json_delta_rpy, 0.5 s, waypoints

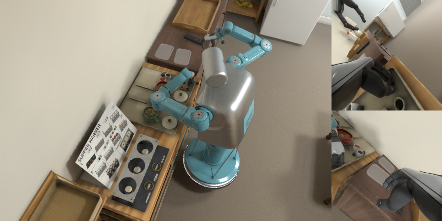R 355 -438 178, 0 0 -100, 99 16 0, 37, tips 15 21 124, 24 73 125, 7 73 125. L 361 -190 25, 0 0 -100, -17 99 0, 19, tips 15 -29 125, 24 -61 126, 6 -65 126. Base. Camera -83 1062 1579, 25 -51 -82, -87 -49 3

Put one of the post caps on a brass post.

{"right": {"position": {"x": -0.1, "y": 0.0, "z": -0.1}, "thumb": {"thumb_x": 0.1, "thumb_y": -0.2, "thumb_z": 0.0}, "index": {"index_x": 0.0, "index_y": 0.2, "index_z": 0.1}, "middle": {"middle_x": 0.0, "middle_y": 0.1, "middle_z": 0.0}}, "left": {"position": {"x": 0.3, "y": -0.1, "z": -1.9}, "rotation": {"roll": 0.1, "pitch": 0.0, "yaw": -0.1}, "grip": 0.09, "thumb": {"thumb_x": 0.0, "thumb_y": -2.9, "thumb_z": 0.1}, "index": {"index_x": -0.9, "index_y": 5.8, "index_z": -0.8}, "middle": {"middle_x": 0.0, "middle_y": 9.1, "middle_z": 0.0}}, "base": {"forward": -0.1, "left": 0.1, "turn_left": 0.0}}
